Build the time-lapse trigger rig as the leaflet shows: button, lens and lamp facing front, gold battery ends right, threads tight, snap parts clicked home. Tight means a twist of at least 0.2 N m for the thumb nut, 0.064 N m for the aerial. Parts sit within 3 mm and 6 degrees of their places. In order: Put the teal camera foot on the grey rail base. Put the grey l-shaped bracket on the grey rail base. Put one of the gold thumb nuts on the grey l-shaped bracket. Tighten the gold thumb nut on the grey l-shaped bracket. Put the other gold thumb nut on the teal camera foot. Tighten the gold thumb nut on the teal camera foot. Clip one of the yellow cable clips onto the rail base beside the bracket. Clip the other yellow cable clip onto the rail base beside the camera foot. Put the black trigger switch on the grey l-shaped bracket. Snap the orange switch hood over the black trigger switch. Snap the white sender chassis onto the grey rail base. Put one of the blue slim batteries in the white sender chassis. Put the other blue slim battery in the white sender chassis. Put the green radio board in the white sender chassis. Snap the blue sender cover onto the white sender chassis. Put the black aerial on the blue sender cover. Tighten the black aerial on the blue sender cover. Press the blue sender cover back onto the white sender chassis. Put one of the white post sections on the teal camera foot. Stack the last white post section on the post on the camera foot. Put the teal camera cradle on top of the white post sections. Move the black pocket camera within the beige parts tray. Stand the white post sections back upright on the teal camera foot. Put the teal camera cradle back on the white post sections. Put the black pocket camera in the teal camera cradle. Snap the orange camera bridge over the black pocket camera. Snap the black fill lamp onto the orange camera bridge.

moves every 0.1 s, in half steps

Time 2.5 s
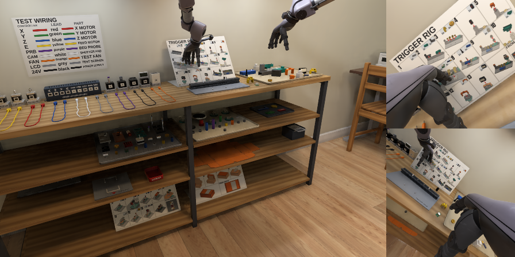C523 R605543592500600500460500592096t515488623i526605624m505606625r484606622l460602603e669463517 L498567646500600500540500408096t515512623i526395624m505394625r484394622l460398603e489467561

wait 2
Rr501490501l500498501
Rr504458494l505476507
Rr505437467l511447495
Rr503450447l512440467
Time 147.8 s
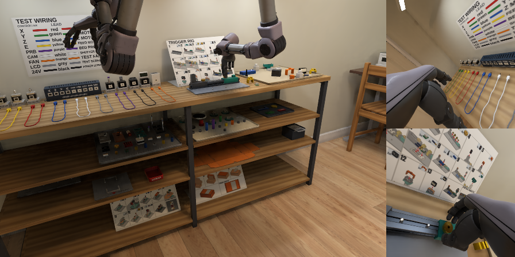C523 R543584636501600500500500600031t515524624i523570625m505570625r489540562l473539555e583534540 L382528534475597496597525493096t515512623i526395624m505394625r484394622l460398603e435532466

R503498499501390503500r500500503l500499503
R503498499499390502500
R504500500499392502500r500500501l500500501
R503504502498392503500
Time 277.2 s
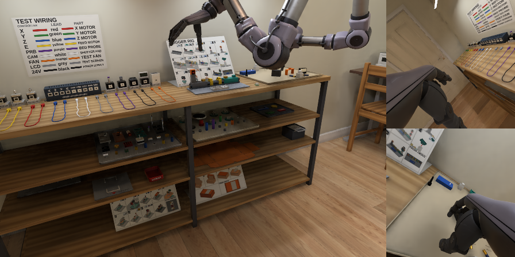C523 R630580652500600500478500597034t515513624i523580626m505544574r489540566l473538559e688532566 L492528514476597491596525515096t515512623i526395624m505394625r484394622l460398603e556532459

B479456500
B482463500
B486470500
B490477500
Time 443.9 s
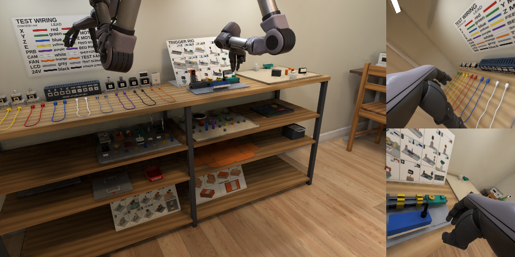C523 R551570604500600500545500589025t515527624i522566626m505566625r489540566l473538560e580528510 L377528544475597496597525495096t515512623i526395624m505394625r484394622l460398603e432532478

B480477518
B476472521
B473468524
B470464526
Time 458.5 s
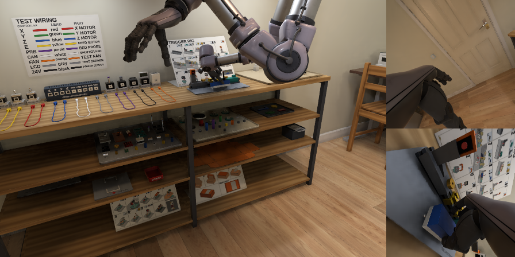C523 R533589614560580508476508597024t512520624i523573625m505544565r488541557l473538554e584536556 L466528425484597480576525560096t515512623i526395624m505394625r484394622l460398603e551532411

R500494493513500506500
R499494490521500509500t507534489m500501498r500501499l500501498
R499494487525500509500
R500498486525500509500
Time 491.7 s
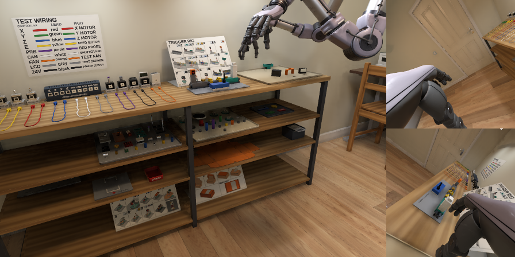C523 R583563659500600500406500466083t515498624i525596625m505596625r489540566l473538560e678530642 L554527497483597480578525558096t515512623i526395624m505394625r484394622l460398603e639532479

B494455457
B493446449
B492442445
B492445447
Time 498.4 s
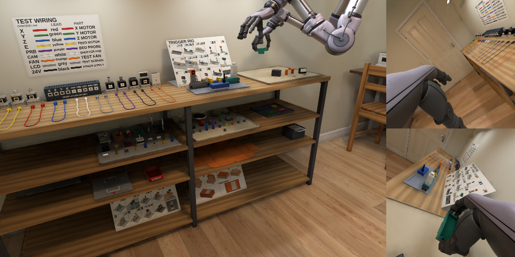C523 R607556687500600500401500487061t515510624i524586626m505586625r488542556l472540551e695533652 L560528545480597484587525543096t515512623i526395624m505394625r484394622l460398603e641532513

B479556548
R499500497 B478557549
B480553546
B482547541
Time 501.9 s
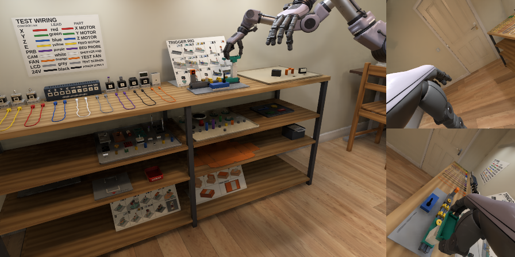C523 R556559641501600499405500468061t515510624i524586626m505586625r488542556l472540551e651516618 L570528479484597480576525560096t515512623i526395624m505394625r484394622l460398603e655532465

R503506502
R502506501
R500508500
R500508500
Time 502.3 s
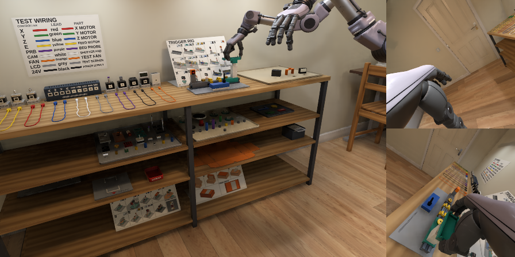C523 R556561641501600497405500468061t515510624i524586626m505586625r488542556l472540551e651516619 L570528479484597480576525560096t515512623i526395624m505394625r484394622l460398603e655532465

hold
hold
hold
R500512500
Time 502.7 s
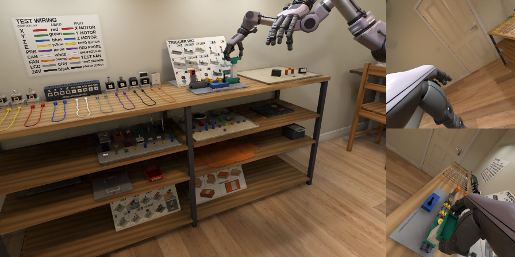C523 R556561641501600497405500468061t515510624i524586626m505586625r488542556l472540551e651516619 L570528479484597480576525560096t515512623i526395624m505394625r484394622l460398603e655532465

R500522500
R500518500
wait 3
Rt501517498i499492499m500492499
R500500500t500499500i500499500m500499500
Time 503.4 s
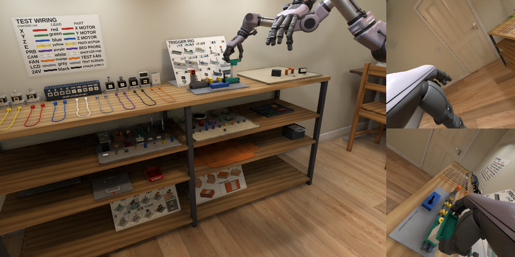C523 R556564642501600497405500468061t515510624i524586625m505586625r488542556l472540551e651516619 L570528479484597480576525560096t515512623i526395624m505394625r484394622l460398603e655532465

Ri500501500m500501500
hold
Rt500501500i500501500m500501500
Rt501500500i500501500m500501500
Rt500496500i500505500m500505500
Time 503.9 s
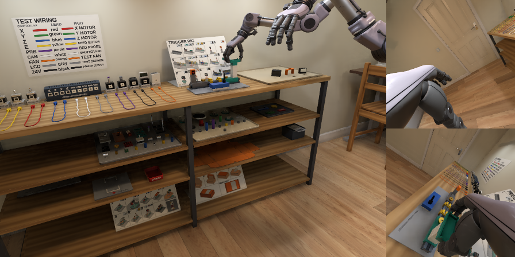C523 R556564641501600497405500468066t515507624i524588625m505588625r488542556l472540551e651516619 L570528479484597480576525560096t515512623i526395624m505394625r484394622l460398603e655532465

R500498500t500491500i501508500m500508500r500498505l500499504
R500484500t500493500i501506500m500506500r500498506
R500470500t500497500i500502500m500501500r500498506l500499505
R500466500t500501500i500498500m500498500r500500505l500499504
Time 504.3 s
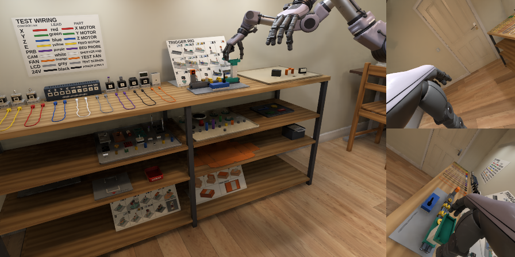C523 R556560641501600497405500468079t515500624i525595625m505594625r489540563l473538556e651516619 L570528479484597480576525560096t515512623i526395624m505394625r484394622l460398603e655532465

R500470500m500497500r500500504l500499504
R500482500i500497500
Rt500501500
Ri500499500
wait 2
Rt500499500i500502500m500494499
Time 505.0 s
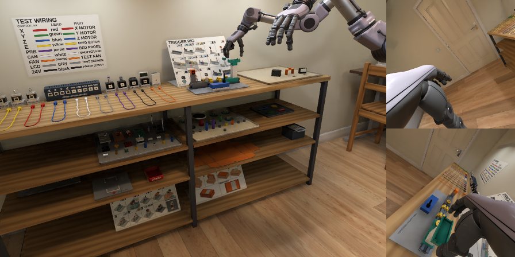C523 R556557641501600497405500468075t515502624i525592625m505592625r489540566l473538559e651515619 L570528479484597480576525560096t515512623i526395624m505394625r484394622l460398603e655532465

Rt500494500i501506500m500474491
Rt500490500i501510500m500460473
Rt500488499i501510499m500463457
Rm500479465
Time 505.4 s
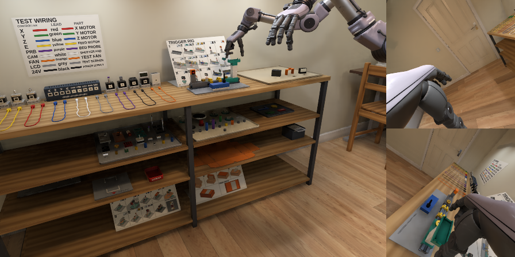C523 R556557641501600497405500468070t515491624i526602625m505551597r489540566l473538559e651515619 L570528479484597480576525560096t515512623i526395624m505394625r484394622l460398603e655532465

Ri500503499
Rm500498493
Rm500499494
hold
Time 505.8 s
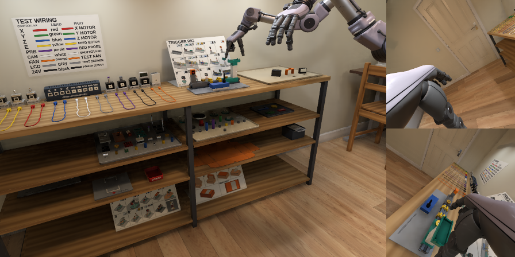C523 R556557641501600497405500468071t515488623i526605624m505544578r489540566l473538559e651515619 L570528479484597480576525560096t515512623i526395624m505394625r484394622l460398603e655532465

hold
hold
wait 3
R520504494500498500500t500505501i499496501
R541508488500496500500t500508501i499491501
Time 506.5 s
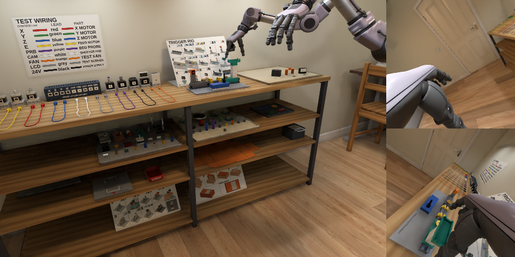C523 R557557641501600497406500467069t515489623i526604625m505543574r489540566l473538559e652517619 L570528479484597480576525560096t515512623i526395624m505394625r484394622l460398603e655532465

R567518484500492500500t500511501i499488501
R585520483500488500500t500511500i499489500
R596524491500486500500t500511500i499490500
R601526499500484500500t500511500i499490500
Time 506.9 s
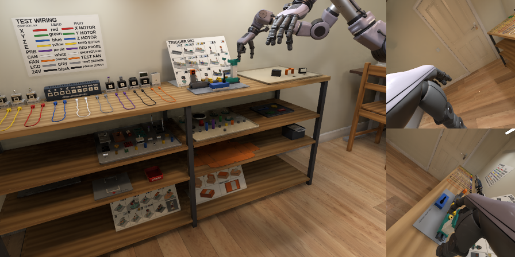C523 R574561638500600498408500460048t515503624i524589625m505543574r489540566l473538559e669526621 L570528479484597480576525560096t515512623i526395624m505394625r484394622l460398603e655532465

R598528514500484500500t500511500i499489500
R597530527500484500500t500511500i499490500
R593530541498484499500t500510499i499490499m500500499r500500499l500500499
R585528553498482499500t500497500i500499500m500501500r500500501l500500501
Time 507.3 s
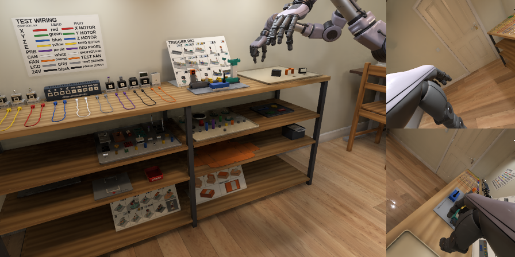C523 R595567643500600499414500450028t515517624i523576625m505543574r489540566l473538559e690529631 L570528479484597480576525560096t515512623i526395624m505394625r484394622l460398603e655532465

R579528566500482500500t500498500i500500501l500500501
R572530573500484500500t500498500i500500501m500500501r500500501l500500501
R565530576500484500500t501516498i499484497m500500498r500500498l500500498
R563528579500484500500t500501500i500500499m500499500r500500499l500500499
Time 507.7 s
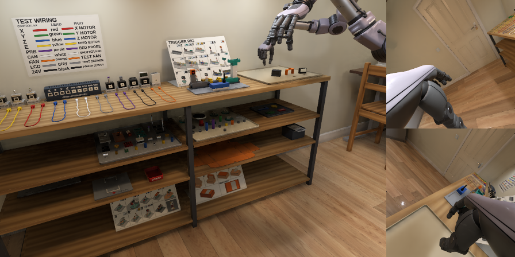C523 R610573658500600500421500439025t515518624i523571625m505544574r489540566l473538560e703520647 L570528479484597480576525560096t515512623i526395624m505394625r484394622l460398603e655532465

R562526581500484500500t500499500
R562526581500484500500i501508501m500500501r500500501l500500501
R557526577500484500500
R553524570502486501500
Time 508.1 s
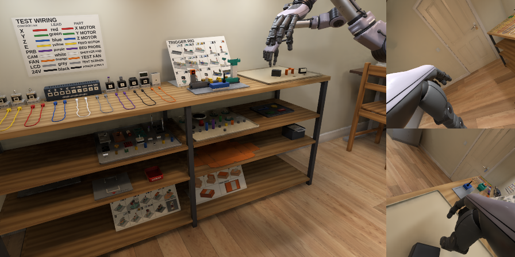C523 R623579675500600500429500430027t515517624i523575625m505543574r489540566l473538560e707512656 L570528479484597480576525560096t515512623i526395624m505394625r484394622l460398603e655532465

R538522551502490501500
R524520530
R510514511501498498500
hold
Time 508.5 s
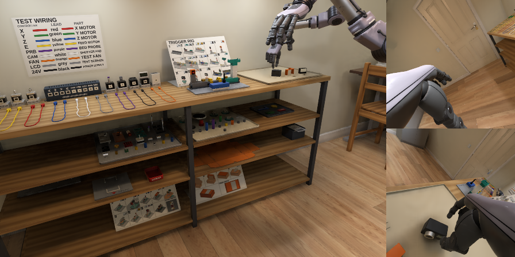C523 R629583682500600500432500427027t515517624i523575625m505544574r489540566l473538560e706510658 L570528479484597480576525560096t515512623i526395624m505394625r484394622l460398603e655532465

R500500500
hold
R500502500
R499516497500498500500
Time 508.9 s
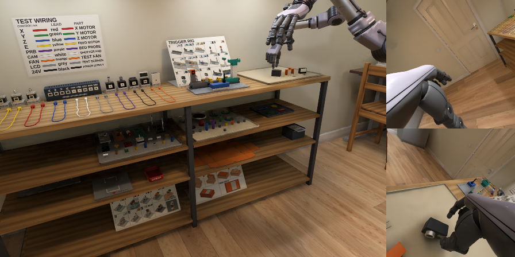C523 R629583682500600501432500427027t515517624i523575625m505544574r489540566l473538560e706510658 L570528479484597480576525560096t515512623i526395624m505394625r484394622l460398603e655532465

R498530496498494499500
R498534496
R499530497500498500500
R503518499
